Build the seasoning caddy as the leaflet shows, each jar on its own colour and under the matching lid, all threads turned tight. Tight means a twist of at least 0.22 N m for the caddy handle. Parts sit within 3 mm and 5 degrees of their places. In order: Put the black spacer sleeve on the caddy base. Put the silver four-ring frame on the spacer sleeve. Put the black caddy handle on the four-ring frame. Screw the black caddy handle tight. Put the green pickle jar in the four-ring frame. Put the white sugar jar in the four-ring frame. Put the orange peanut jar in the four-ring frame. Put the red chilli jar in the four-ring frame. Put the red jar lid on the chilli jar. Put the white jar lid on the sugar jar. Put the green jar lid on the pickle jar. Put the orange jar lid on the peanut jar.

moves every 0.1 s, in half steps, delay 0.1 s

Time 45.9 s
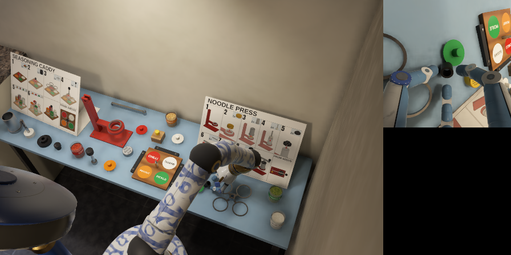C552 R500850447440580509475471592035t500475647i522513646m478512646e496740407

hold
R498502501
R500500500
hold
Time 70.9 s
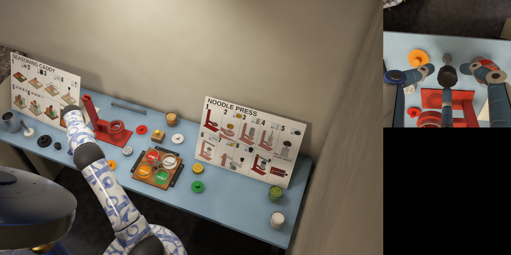C552 R372833482500600500436500577048t500468646i528516646m472516646e406744413

hold
Rt500502500i498499500m502499500
Rt500508500i493496500m507496500
Rt500512500i490494500m510494500
Rt500502500i498499500m503499500
Rt500508497i489494496m512494495
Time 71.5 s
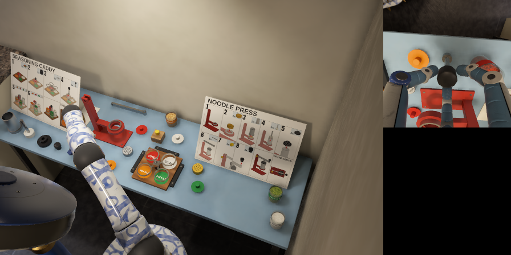C552 R372833482500600500436500577032t500477647i521512647m479512647e406744413

Rt500514493i482489490m519489490
Rt500513495i484491493m516491493
Rt500513495i484491492m515491492
Rt500515494i482490491m516490491
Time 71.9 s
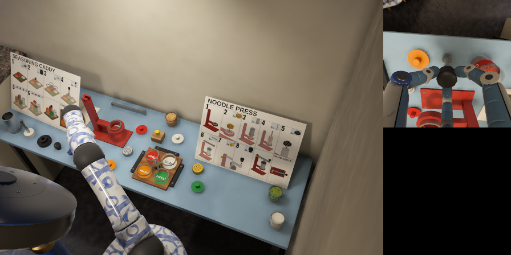C552 R372833482500600500436500577027t500478646i519511645m482511645e406744413

Rm517490491
Rm518489491
Rt500515493i481489490m518489490
Rt500516493
Ri480488489m519488489
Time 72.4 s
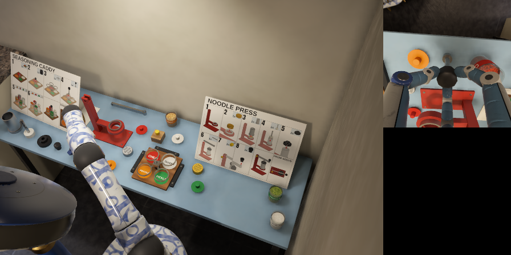C552 R372833482500600500436500577027t500478646i519511645m482511645e406744413

R502496499t500517493
R502478499t500517492i479488488m520488488
R504456499500498500500t500518492i479487488m521487488
R519436498500480500500m521487487
R536428494500460500500t500519491i477486487m522486486
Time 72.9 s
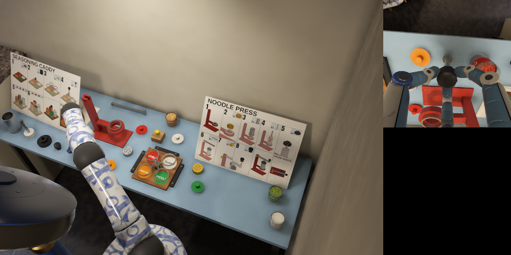C552 R373827482500600500433500575027t500478646i519511645m482511645e408739411

R549440491500448500500t500520490i476486485m523486485
R558460489500440500500
R562476490498438500500
R564486490499438498500
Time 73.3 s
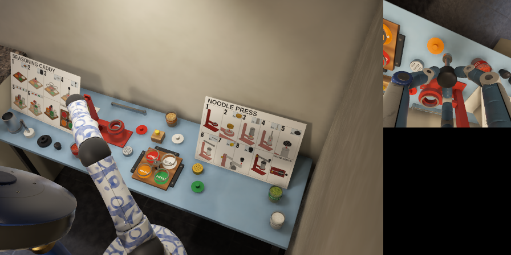C552 R384815480499600501409499541027t500478646i519511645m482511645e418729408

R561492492500438498500
R558494491500438498500e533474489
R558494491499438498500e531478491
R558494491498438500500
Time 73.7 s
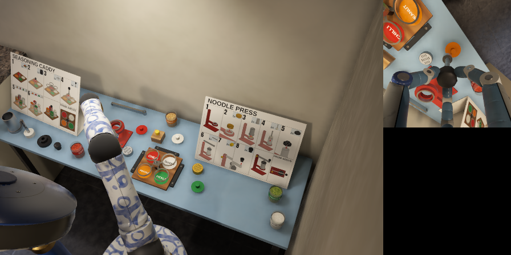C552 R398814478500600501400500494026t500478646i519511645m482511645e426723406

R556494490500438500500
R556494490500438498500
R556494490500438498500
R556496490500438500500
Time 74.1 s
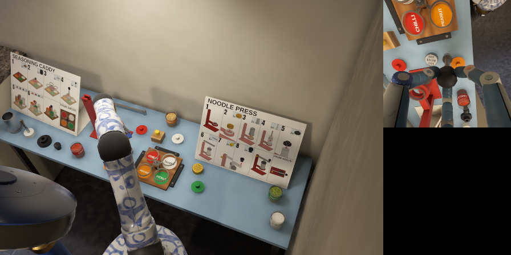C552 R410813476500600500414500448026t500478646i519511645m482511645e435718404

R558494491500438500500
R560494491499440498500
R564494490499438498500
R566494489500438500500
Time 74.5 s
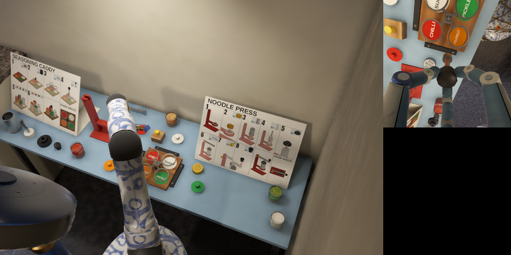C552 R423812474500600500448500415026t500478646i519511645m482511645e444715402

R573496486500440500500
R575500487500442498500
R564506490500458498500
R547512493498478500500
